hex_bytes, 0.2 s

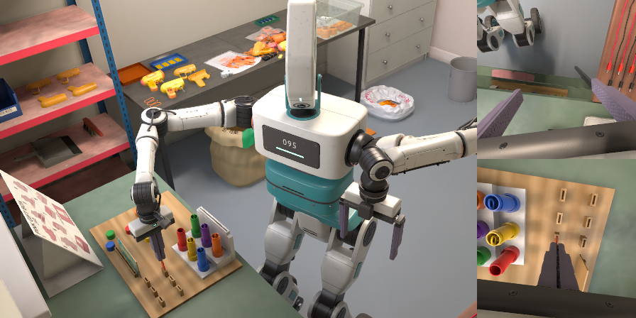R -350 1155 1076, 0 100 0, -81 0 -58, 2. L 254 975 907, 0 100 0, 79 0 -61, 128. Base. Camera 1259, -5 60 80, 100 9 0

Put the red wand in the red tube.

7FD7FF75F800800800FFF800800800800800800000800800800
